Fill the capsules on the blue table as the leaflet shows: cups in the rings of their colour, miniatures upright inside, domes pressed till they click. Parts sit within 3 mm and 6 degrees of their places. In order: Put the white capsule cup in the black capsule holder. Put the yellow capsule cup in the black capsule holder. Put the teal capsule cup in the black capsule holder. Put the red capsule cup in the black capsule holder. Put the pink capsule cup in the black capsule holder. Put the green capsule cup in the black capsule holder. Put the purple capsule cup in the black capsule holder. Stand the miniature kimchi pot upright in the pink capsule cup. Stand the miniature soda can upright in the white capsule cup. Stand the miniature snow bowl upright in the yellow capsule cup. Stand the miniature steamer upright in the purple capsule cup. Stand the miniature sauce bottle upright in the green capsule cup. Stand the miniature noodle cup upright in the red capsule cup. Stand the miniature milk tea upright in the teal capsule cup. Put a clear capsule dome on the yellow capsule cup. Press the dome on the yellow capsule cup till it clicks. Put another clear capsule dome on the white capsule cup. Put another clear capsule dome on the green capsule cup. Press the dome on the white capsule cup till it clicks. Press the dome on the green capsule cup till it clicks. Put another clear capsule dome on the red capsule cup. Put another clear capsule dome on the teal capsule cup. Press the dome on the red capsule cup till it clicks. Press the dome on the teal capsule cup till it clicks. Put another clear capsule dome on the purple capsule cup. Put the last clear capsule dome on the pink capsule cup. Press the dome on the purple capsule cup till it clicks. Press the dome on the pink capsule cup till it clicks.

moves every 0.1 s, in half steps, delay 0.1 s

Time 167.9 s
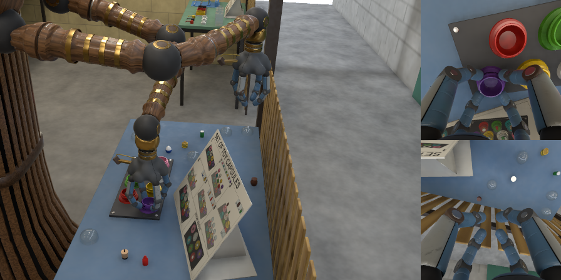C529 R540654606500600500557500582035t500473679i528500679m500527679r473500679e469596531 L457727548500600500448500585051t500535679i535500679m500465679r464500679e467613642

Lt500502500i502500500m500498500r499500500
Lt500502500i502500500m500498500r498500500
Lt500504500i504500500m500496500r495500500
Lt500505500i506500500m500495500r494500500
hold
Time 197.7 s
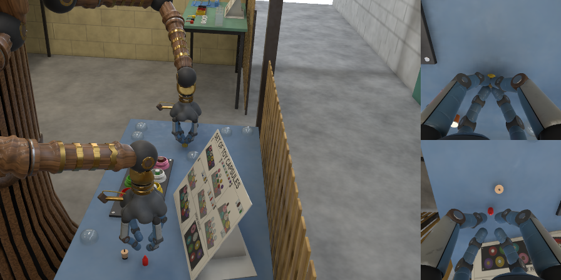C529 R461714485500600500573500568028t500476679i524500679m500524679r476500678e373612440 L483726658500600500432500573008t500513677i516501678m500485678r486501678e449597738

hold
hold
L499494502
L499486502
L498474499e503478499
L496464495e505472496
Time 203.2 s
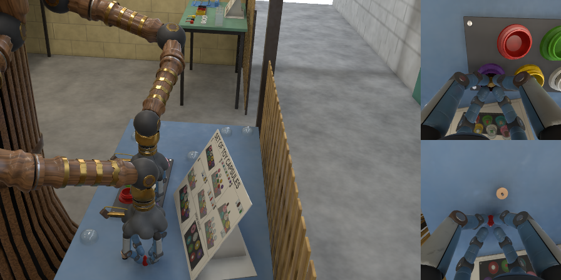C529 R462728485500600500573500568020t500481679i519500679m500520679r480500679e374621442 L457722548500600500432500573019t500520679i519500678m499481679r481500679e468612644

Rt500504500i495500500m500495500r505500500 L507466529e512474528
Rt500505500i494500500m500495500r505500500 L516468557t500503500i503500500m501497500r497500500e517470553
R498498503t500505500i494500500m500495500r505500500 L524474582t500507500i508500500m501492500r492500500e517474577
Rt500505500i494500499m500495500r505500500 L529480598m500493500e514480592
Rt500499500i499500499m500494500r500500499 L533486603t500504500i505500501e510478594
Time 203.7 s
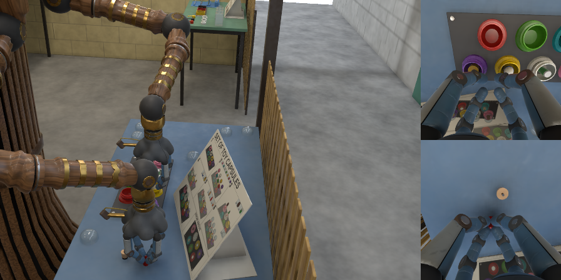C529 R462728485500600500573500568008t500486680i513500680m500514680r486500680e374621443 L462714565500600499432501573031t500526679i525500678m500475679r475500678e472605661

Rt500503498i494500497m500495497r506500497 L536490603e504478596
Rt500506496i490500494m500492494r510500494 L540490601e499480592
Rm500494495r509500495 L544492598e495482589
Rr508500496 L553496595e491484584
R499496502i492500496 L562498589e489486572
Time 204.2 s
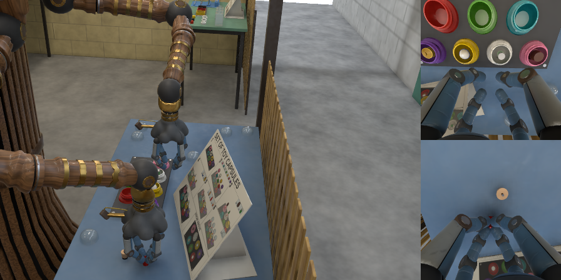C529 R462728485500600500573500568006t500487679i512500679m500513679r487500679e374621442 L475712592500600499432501573034t500527679i527500679m500473679r472500679e472599688

R499484502 L568502584e488486562
R497466505r508499496 L575502578e488490552
R491446523 L578504574e488494545
R488432545e508466491 L579506572e488498538
R482442572e519478496 L582506571e489500534
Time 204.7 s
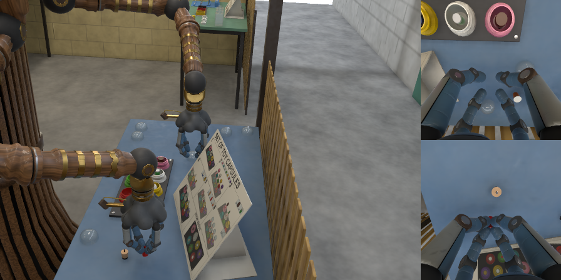C529 R460717490500600500573500568006t500487679i512500679m500513679r487500679e374615441 L496713613500600500432500573034t500527679i527500679m500473679r472500679e468597703

R478460594e529498503 L580506570e489502526
R476478605 L575506564e491502523
R474488608 L566504556
R473496610 L546502542
R474498608 L526502525
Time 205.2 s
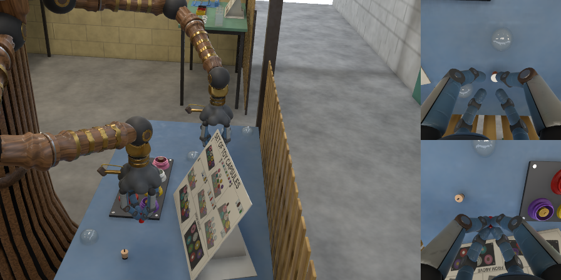C529 R454711518500600500573500568006t500487679i512500679m500513679r487500679e384620444 L516714629499600500432500573034t500527679i527500679m500473679r472500679e466598709

R472500607 L511502512
R472502607
R474500608
R474500608i492499496e572540550
R474502608
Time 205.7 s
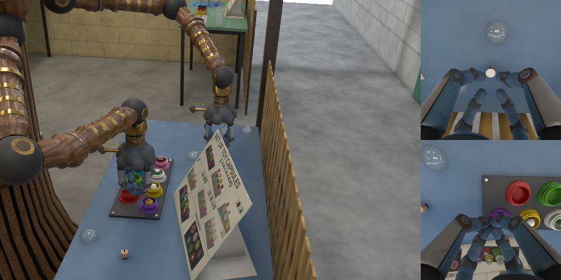C529 R447710548500600500573500568006t500487679i512500679m500513679r487500679e401631455 L517714631500600500432500573034t500527679i527500679m500473679r472500679e466598709

R473504610
R472506607
R473510605
R474522597
R480534581
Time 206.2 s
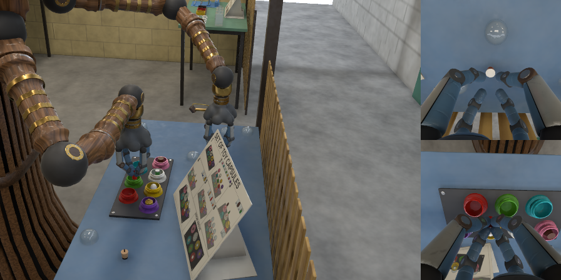C529 R440713577500600499573501568006t500487679i512500679m500512679r487500679e419646476 L517714631500600500432500573034t500527679i527500679m500473679r472500679e466598709

R486542549
R493544517
R498534503
R498520499
R498508499
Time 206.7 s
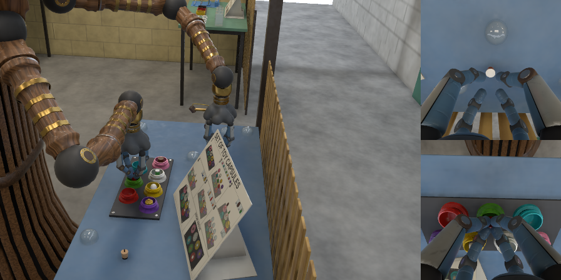C529 R439723583500600500573500568006t500487679i512500679m500512679r487500679e420652481 L517714631500600500432500573034t500527679i527500679m500473679r472500679e466598709

hold
hold
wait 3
R498502499 L498500499
hold
hold
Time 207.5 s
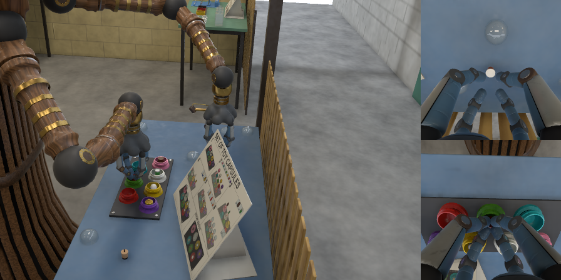C529 R439723583500600500573500568006t500487679i512500679m500512679r487500679e419651481 L517714631500600500432500573034t500527679i527500679m500473679r472500679e466598709

hold
R497502501t500506496i492498495m500495497r508498495 L497514501
R496506502t500505498i494499497m500496498r506499497 L497530501
Rt500502499i498500499m500499499r502500499 L497540501
Rt500499500i501500500m500501500r499500500 L498542499t500497500i497500500m500503500r502500500e501522488
R497498501t500499500i501500500m500501500r499500500e507494500 L498534499t500495500i494500500m500505500r505500500
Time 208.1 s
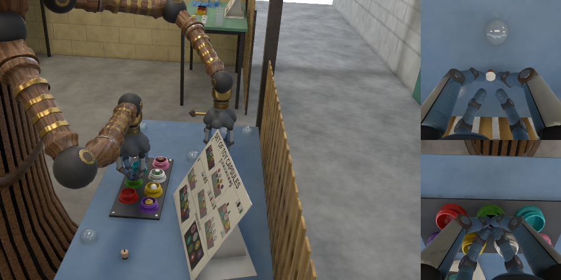C529 R439724583500600500573500568007t500486679i513500680m500513679r486500679e419652481 L517721631500600500432500573034t500527679i527500679m500473679r472500679e466603707

R497494501t500498500i502500500m500502500r498500500e507492500 L496522499t500495500m500505500
R500482500t500497500i503500500m500503500r497500500 L497512501t500495500i494500500m500506500r505500500
R499468497m500503500 L499506502t500495500i494500500m500506500r505500500
R500458476t500499500i504500500r498500500 Lt500495500i494500500m500506500r505500500
R502454448t500498500i504500500m500503500r497500500 Lt500495500i493500499m500506499r505500500
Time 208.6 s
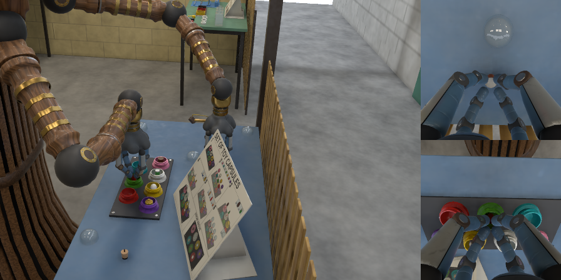C529 R439719583500600500573500568014t500483679i516500679m500516678r483500679e420649479 L517726631500600500432500573018t500519679i519500680m500481679r479500679e466605706

R504464420t500493500i508500500m500508500r492500500 Lt500495500i493500499m500506499r505500500
R506480400t500492500i508500500m500508500 Lt500494500i499500500m500506500r505500500
R506492392 Lt500494500i501500500m500505500r506500500
R506498390t500498500i503500500 Lt500494500m500500499r501500500
R507502391 Lt500497498i495500498m500505497r505500497
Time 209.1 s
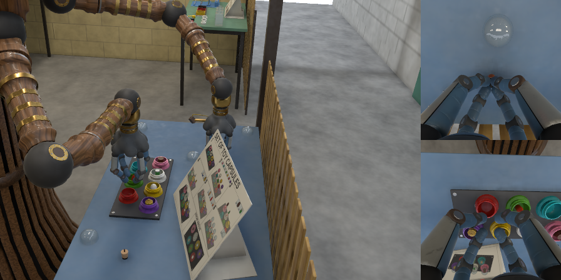C529 R440712557500600500573500569030t500475679i525500679m500524678r476500679e403635457 L517726631500600500432500573006t500512680i514500679m500487680r485500680e466605706

R507504391 Lt500495495i490500495m500510494r509500494
R506504392
R506504392e429442455 L497502501
R506504392
R507504391 L497498501
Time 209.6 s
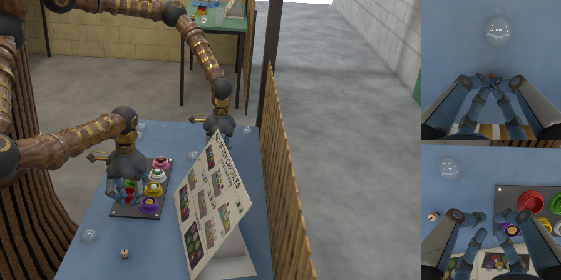C529 R443713527500600500573500569030t500475679i525500679m500525678r475500679e381619443 L517726631500600500432500573006t500512679i514500679m500486680r485500679e466605706

R506502392 L497486501
R507502395 L496468499t500495498i492500496m500509496r508500496
R505504401 L482448487t500496498i493500497m500507496r507500497
R504504413 L463436469
R503502436 L444440451m499508496e510462490
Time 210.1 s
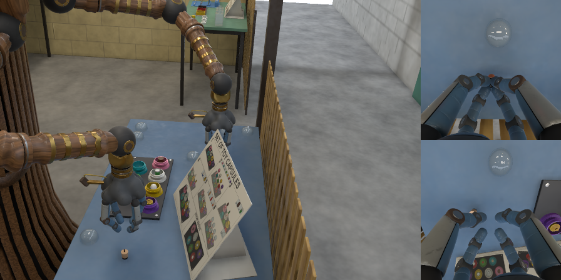C529 R445714498500600500573500569030t500475679i525500679m500525678r475500679e365609438 L514717628500600500431500573006t500512679i514500679m501487680r485501680e466599708

R502500462 L430454439t500495497i492500496r508499496e512466479
R501500484 L422470434t500494497m500509495r508499495e512480472
L419478431i491500495r509499495e513490463
L417482430e514492459
R496500502 L417484430
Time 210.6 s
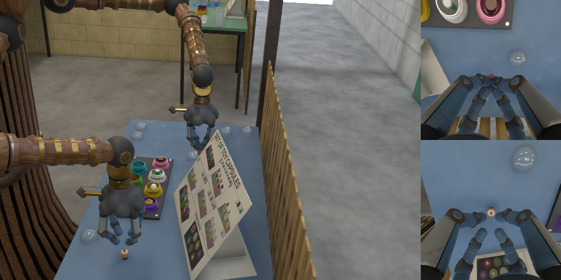C529 R446714490500600500573500568030t500475679i525500679m500525678r475500679e363608438 L495707610501600500431500573006t500512679i514500680m501487680r485500679e469593700

L417486430
L417488430e513500446
L419488431t500495497i492500496m499508496r507500496
L420486430t500494497i491500495m499509495r508500495
L417486430r509500495
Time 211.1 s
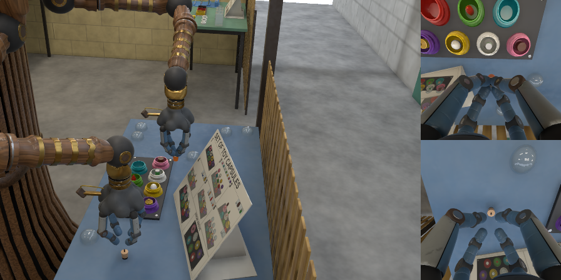C529 R446714490500600500573500568030t500475679i525500679m500525678r475500679e363608438 L472703590501600500431500573006t500512679i514500680m501487680r485500679e473593685

L417488430e508502425
L417492430
L419498431
L420514433t500495497i492500496m499508496r508500496
L424532438t500494497i491500495m499509495e492532417
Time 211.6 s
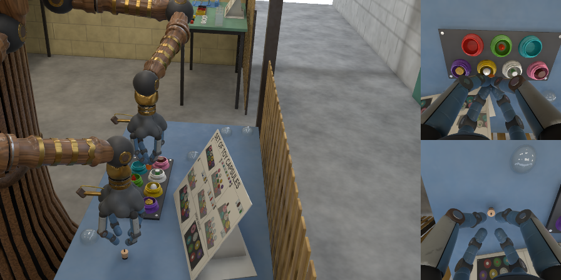C529 R446714490500600500573500568030t500475679i525500679m500525678r475500679e363608438 L450701570500600500431500573006t500512679i514500680m501487680r485500679e473598663

L439556451t500495497i493500496m499507496r506500496e489540429
L458574466m499508496r507500496e485552448
L477570484t500494497i492500496r508499496e488546472
L492554497i491500495m500510495r509499496
L498536503
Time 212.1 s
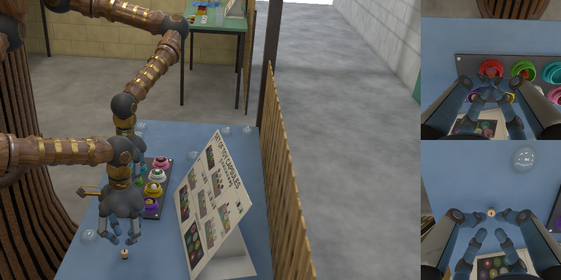C529 R446715490500600500573500568030t500475679i525500679m500525678r475500679e363608438 L438718560500600501431499573006t500512679i513500679m500486680r485500679e470609650

L499520504
Lt500495497i492500496m499508495r508500496
L499502502i493500496m499507496r506500496
hold
hold
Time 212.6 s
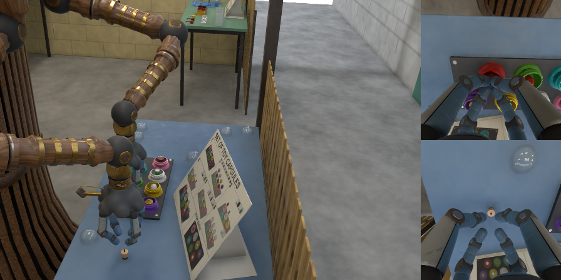C529 R446714490500600500573500568030t500475679i525500679m500525678r475500679e363608438 L438721560500600500431500573006t500512679i513500679m500487680r485500679e470611650

hold
hold
hold
R499498504 L499500504
hold
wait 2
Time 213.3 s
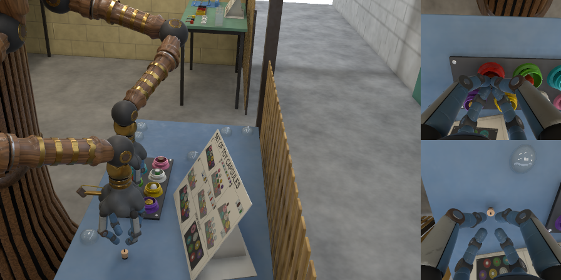C529 R446714490500600500573500568030t500475679i525500679m500525678r475500679e363608438 L438721560500600500432500573006t500512679i513500679m500486680r484500679e470611651

R496514502 L496504499
R496532502 L494506498t500496498i494500497m500507496
R499542502e508522506 Lt500498498i497500497m500504497r504500497
R499542502t500503500i497500500m500498500r503500500e508520506 Lt500503499i502500499m500499498r500500499
R498534503t500505500i495500500m500496500r505500500 L498498503t500506500i505500500m500495500r497499500
